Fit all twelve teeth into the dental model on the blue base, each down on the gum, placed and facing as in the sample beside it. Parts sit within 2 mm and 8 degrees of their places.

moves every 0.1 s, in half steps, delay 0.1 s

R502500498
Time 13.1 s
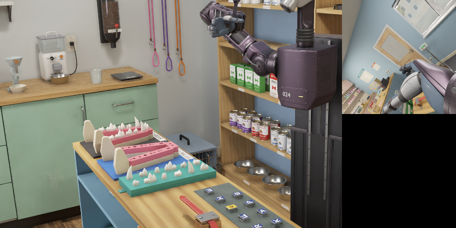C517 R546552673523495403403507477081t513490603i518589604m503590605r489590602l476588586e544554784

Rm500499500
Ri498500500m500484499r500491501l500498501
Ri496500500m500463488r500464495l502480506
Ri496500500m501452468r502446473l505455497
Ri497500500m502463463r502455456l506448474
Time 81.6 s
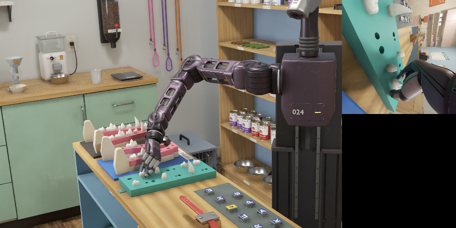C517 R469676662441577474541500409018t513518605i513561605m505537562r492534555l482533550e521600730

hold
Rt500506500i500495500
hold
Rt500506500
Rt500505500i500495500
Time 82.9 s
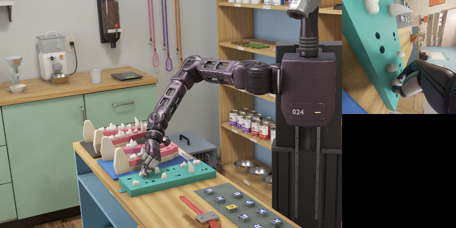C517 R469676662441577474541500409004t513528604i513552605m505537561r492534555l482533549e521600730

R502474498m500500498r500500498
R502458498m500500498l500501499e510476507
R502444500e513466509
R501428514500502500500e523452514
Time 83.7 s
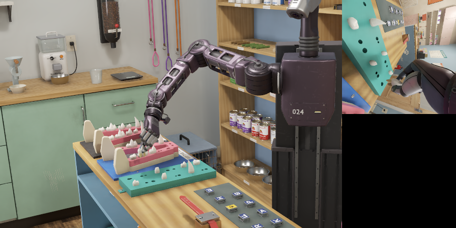C517 R469655671441577476538500407004t512528605i513552606m505537558r492534551l482534547e528586735

R496482630500512500500
R496504636500514500500
R496518636500514500500e535512519
R496536626500514500500e515516509
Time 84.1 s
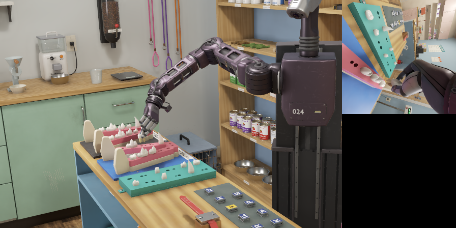C517 R468652698439576480530499404004t512528605i513552606m505537558r492534551l482534547e541585742

R497546616502512500500e504528506
R497544586502510500500
R500532558502508500500
R500518526
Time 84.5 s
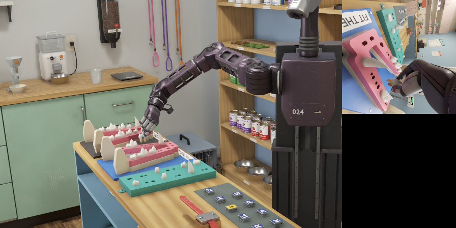C517 R467660719437576485522499403004t512528605i513552606m505537558r492534551l482534547e544591744

R502510506
hold
hold
Rt501506498l500500499
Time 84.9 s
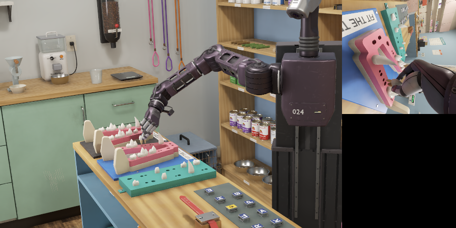C517 R467663721437577486521500402004t512528605i513552606m505537558r492534551l482534547e544593744

hold
hold
R500502498
R500508498
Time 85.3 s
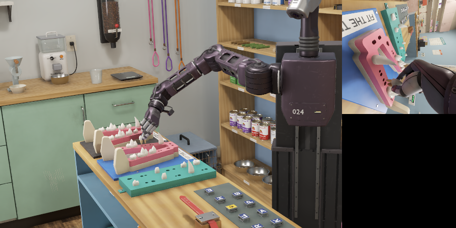C517 R467663721437577486521500402003t513528605i513552606m505537558r492534551l482534546e544593744

R502514498
R502520498
R502522498
R502524498
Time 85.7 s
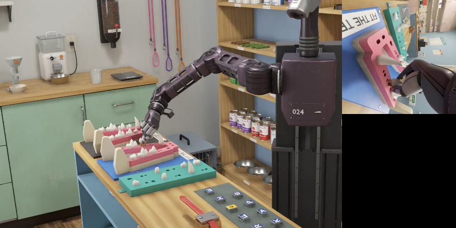C517 R467666721437577486521500402003t513528605i513552606m505537558r492534551l482534546e543595744

R500514496
R500506496
hold
hold
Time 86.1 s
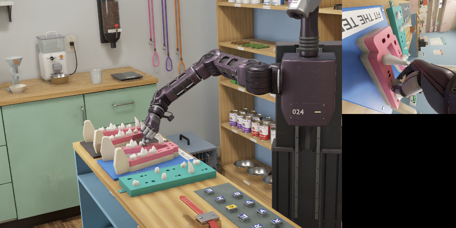C517 R467669721437577486521500402003t513528605i513552606m505537558r492534551l482534546e542597744

hold
R502500498t500503499i500497499
Rt501500500i500499500
Rt500498500i500502500
R502500498t500496500i500504500
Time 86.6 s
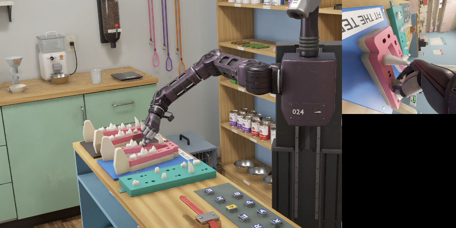C517 R467669721437577486521500402004t513528605i513552606m505537558r492534551l482534546e542598744

Rt500491500i500508500m500500501r500500501l500500501
R502498498t500493500i500506500m500499503r500500502
R502486496r500500503l500499503
R502472494m500499503r500500502
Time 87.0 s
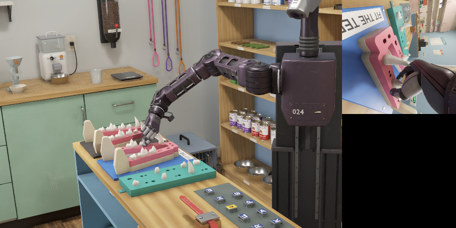C517 R467669722437577486521500402015t513520605i513559606m505536559r492534552l482533547e542598744

R511458485500498500500i500499500m500500502r500500502
R524452470500496500500l500500501e503432492
R546462445500492500500m500501501e495408482
R564476423500490500500e490404473
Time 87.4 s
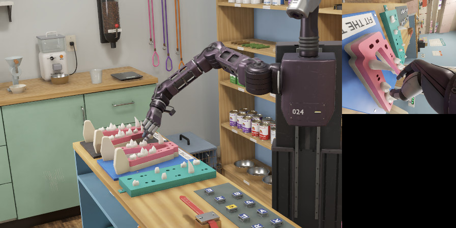C517 R469662719437577485522500403016t513519605i513559606m505536562r492534555l482533549e544590744

R579490406500488500500e490414469
R588494400500486500500e488426467
R592498397500484500500e488444471
R590502397498484500500e490464477
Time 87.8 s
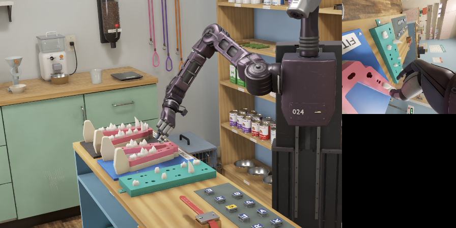C517 R485659700439577481531500405016t513519605i513559606m505537562r492534555l482533550e542572739

R584506402498486500500e493484489
R577512410498488500500e494506500
R559532430500490500500
R540554453500492500500
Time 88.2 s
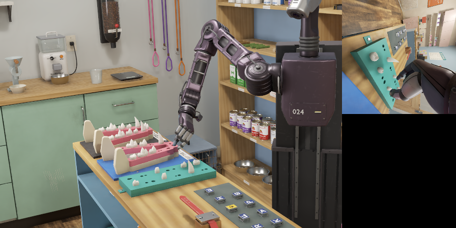C517 R501661682441577475539500408016t513519605i513559606m505537562r492534555l482533550e542568736

R518562475
R507560488
R502548496
R502534496
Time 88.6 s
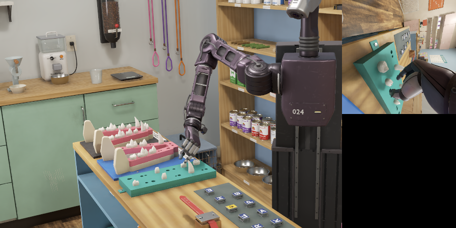C517 R505673678441576473541500409016t513519605i513559606m505537562r492534555l482533550e540582741

R502516498
R502506498
hold
hold
hold
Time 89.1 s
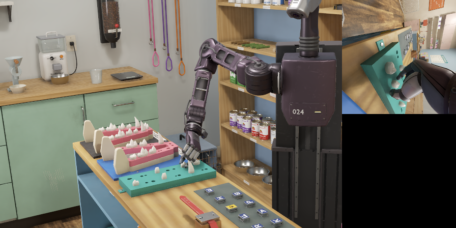C517 R505676678441577473541500409016t513519605i513559606m505537562r492534555l482533550e539586742

Rt500506500i500494500
hold
Rt500506500i500494500
Rt500506500i500493500
Rt500505500i501493500
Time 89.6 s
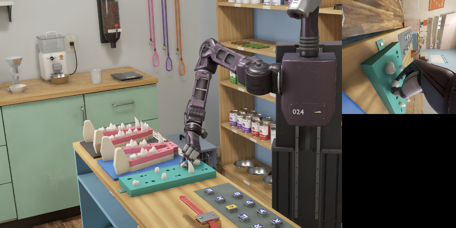C517 R505676678441577473541500409007t513525605i513553606m505537562r492534555l482533550e539586742

Rt500505500i501493500
Rt500503499i501496499
Rt500506498i500494498m500500498r499500499l500500499
R500494498m500500497r499500498l501500498
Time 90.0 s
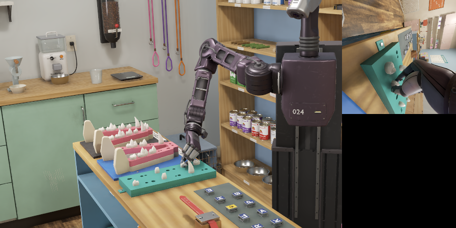C517 R505676678441577473541500409003t513527605i514549607m505537562r492534555l482533550e539586742

R500482498
R502466498m500500497r500500498l501501498
R502452498
R496440506500498500500
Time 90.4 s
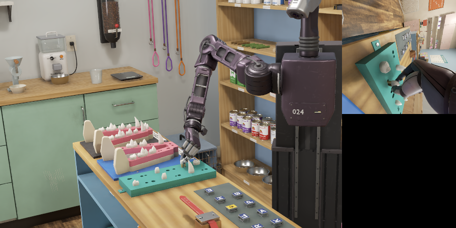C517 R505671678441577473541500409003t513528605i513549606m506537559r491534553l482533547e540583741

R485434519500496500500i501494498r500501498l500500499
R465444543500490500500e470412442
R443464570500484500500e449438436
R425486591500480500500e438478447
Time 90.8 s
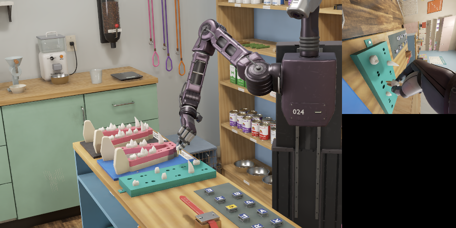C517 R500660684443577471545500411003t512527605i513549606m506537558r492535551l482534546e539567734

R418502600500478500500e440518469
R431510587500480502500e449540484
R451514564500484502500
R473516536
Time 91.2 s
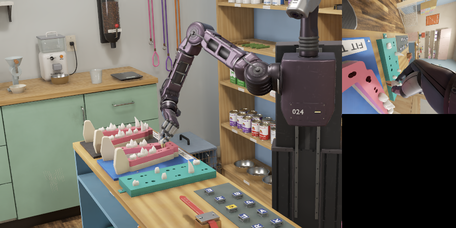C517 R486660701448577463557499418003t512527605i513549606m506537558r492535551l482533546e527567726

R489512513
hold
Rt502505498i501495498
hold
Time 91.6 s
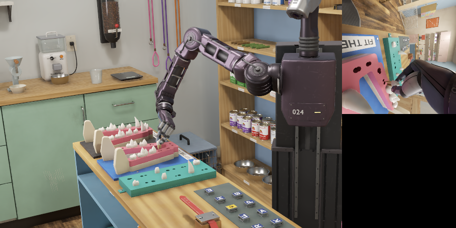C517 R483662704448576462559499419003t512527605i513549606m506537558r492535551l482533546e524572726

hold
hold
hold
R502504498
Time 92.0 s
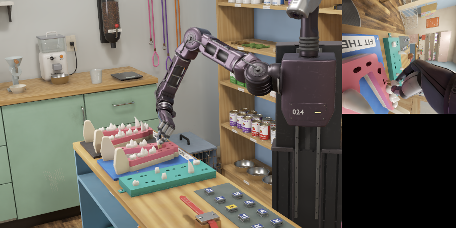C517 R483662704448576462559500419003t514527604i513549605m506537558r492535551l482533546e525572726

R502510496500498500500
R500516496
R500520496
R502524496
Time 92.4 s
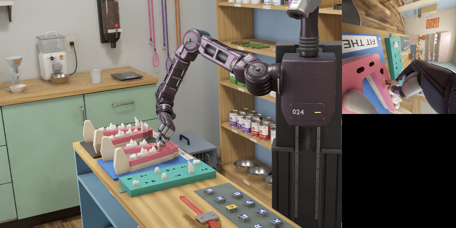C517 R483665704448576461560500420003t514527604i513549605m506537558r492535551l482533546e524573727

R502524496
R502514496
R502506498502500500500
R502500498t500505499
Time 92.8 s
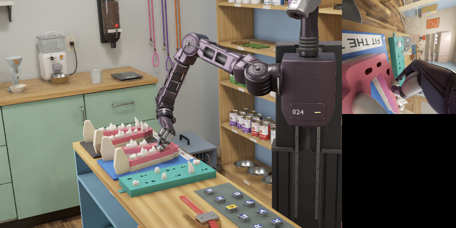C517 R483669704448576461560500420003t514527604i513549606m506537558r492535551l482533546e523577727

hold
hold
R500500498t500503499i500498499
Rt500500499i500501500
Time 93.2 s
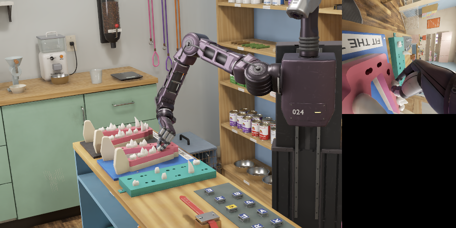C517 R483669704448577462560500420003t513527604i513549606m506537558r492535551l482533546e523577727

R502502498t500498500i500502500
R502500498t500495500i500504500
Rt500491501i499510500m500500501r500500501l500500501
R500496496t499493500m500500502r500499502
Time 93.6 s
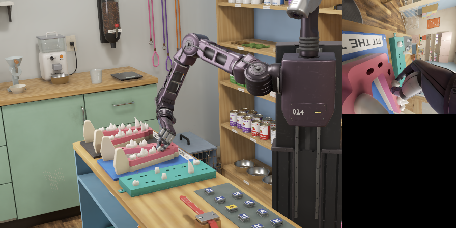C517 R483669704448577462560500420008t513524604i513552605m506537558r492535551l482533546e522577727

R502486496t499496500i499506500m500499503r500499503l500499502
R504472494l501499502
R513458483500502498500m500500502r500500502
R525452464502504496500r500500502l500500501
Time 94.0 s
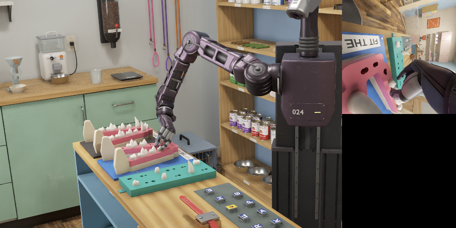C517 R483667704448577462560500420016t513519604i512559606m506536561r492534553l482533548e523575727

R543462433502510494500m500501501l500500501
R561476406504514494500
R575488385505516492500l500500501
R582494376505518490500
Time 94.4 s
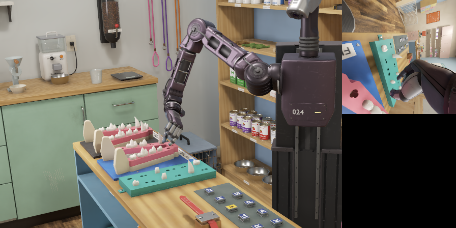C517 R491660693449579467554500416017t513519604i512560606m506537562r492534555l482532549e528564725

R579502380505518488500
R575512389505516490500
R556532418503512492500
R538554445
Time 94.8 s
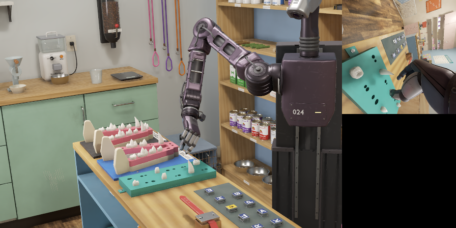C517 R507661668450584477543500410017t513519604i512560606m506537562r492534555l482532550e534565730

R520564471500502496500
R509562487
R502550494
R502534496502500500500
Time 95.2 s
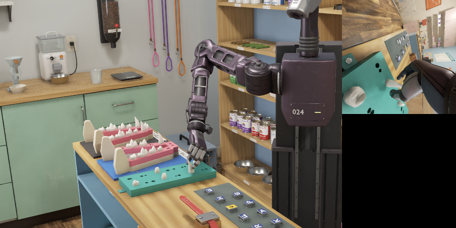C517 R511673664452585478541499409017t513519604i512560606m506537562r492534555l482532550e535587739

R502518498
hold
hold
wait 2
Rt500505500i500494500
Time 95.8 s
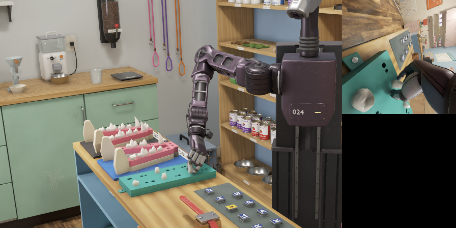C517 R511676663452585478541500409017t513519604i512560606m506537562r492534555l482532550e535593740

hold
Ri500494500
Rt500504500i501493500
Rt500504500i501494500
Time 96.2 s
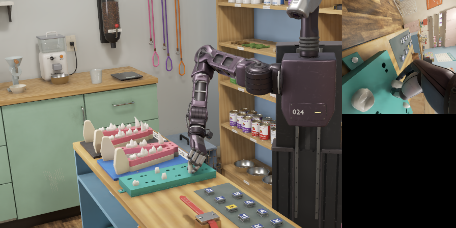C517 R511676663452585478541500409009t513523604i513554606m506537562r492534555l482532550e535592740

Ri501493500
Rt500504500i500498499
Rt500503499i501493498
R500494498t500504499m500500498r500500498l501501498
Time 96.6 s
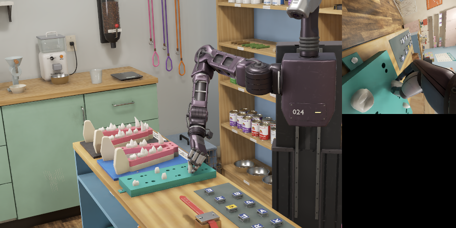C517 R511676663452585478541500409006t513525605i513551607m506537562r492534555l482532550e535592740

R500482498t500505499i501492498m500500497
R500466498r500500497
R502452498m500500497l500500498
R500442506
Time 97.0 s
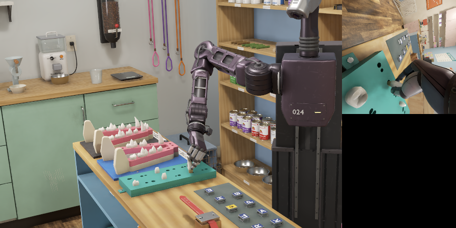C517 R511671664452585478541500409006t512525605i513549606m506537559r492534553l482533548e535589739

R495436518500498500500
R483446539500496500500t501506498r500501499
R471466562500492500500
R461484585500488502500
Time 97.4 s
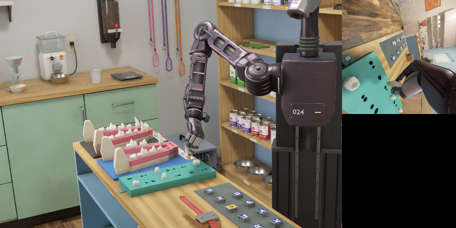C517 R509660669452585478543500410006t512525605i513549606m506537558r492534552l482533547e534569732

R456492601500486500500
R456496609500486500500
R455500611500486500500
R458506605500486500500
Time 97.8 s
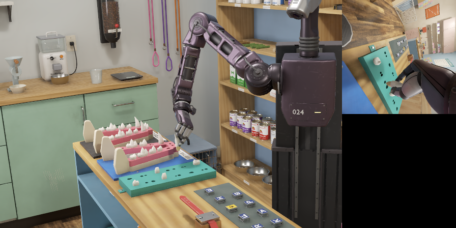C517 R501659686454585473550500413006t513525604i513549606m506537558r492535551l482533547e530558722

R458508597500486500500
R466512580502490500500
R476512556502492500500
R488512531
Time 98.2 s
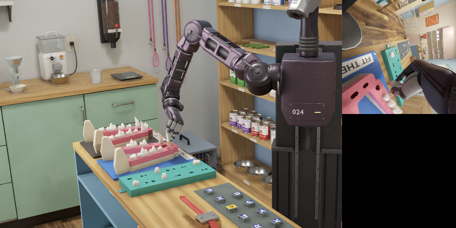C517 R492661707457585469558499419006t513525604i513549606m506537558r492535551l482533547e525564722

R495510512
hold
hold
hold
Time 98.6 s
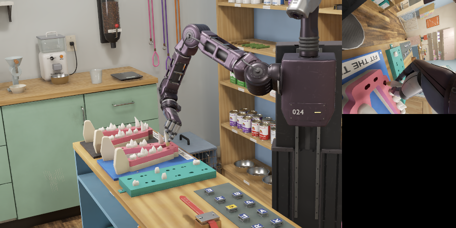C517 R491662710458585469559500419006t513525604i513549606m506537558r492535551l482533547e524568723

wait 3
R502504496
R502508496
R502516494
R502520496
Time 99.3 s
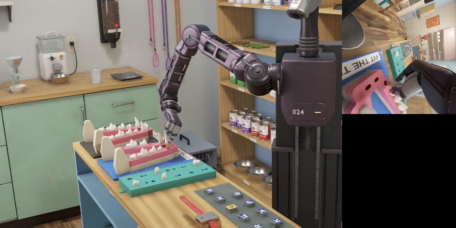C517 R491664710458585469559500419006t513525604i513549606m506537558r492535551l482533547e523568723

R502524496
R502522498
R502514498
hold
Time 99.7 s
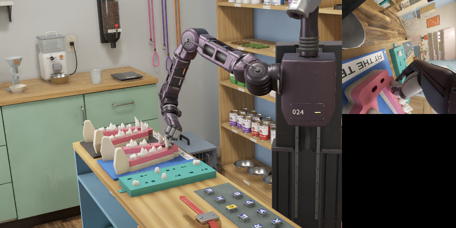C517 R491668710458585469559500419006t513525604i513549606m506537558r492535551l482533547e522572724

hold
hold
R500502498t500503499i500497499
Rt500501500i500499500
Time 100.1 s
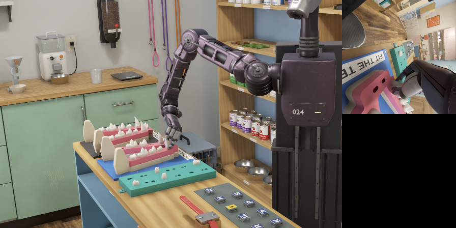C517 R491668710458585469559500419006t513525604i513549606m506537558r492535551l482533547e522572724

Rt500498500i500502500
Rt500495500i500504500
Rt500489500i499513499m500500501r500500501l500500501
R502498498t500492500m500500502r500500502
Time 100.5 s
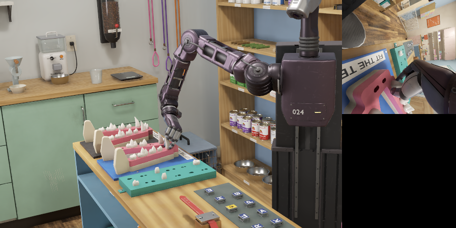C517 R491669710458585469559500419010t513522604i513552606m506537558r492535551l482533547e522573724

R502486496t500497500i500508499
R502472496m500500502r500500502l500500501
R502456496i500499500m500500503r500500502l500500501
R504446496l500500501
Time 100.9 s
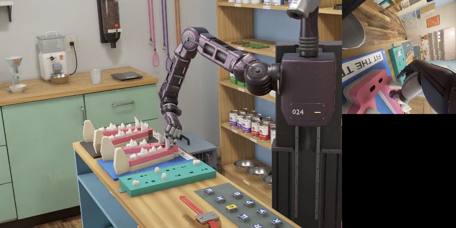C517 R491666710458585469559500419020t513517604i513562605m506537560r492534554l482533548e522571724

R513448483504502494500l500500501
R529458464509506485500r500499501l500500501
R553470434518512471500
R573482407525518458500l501500501
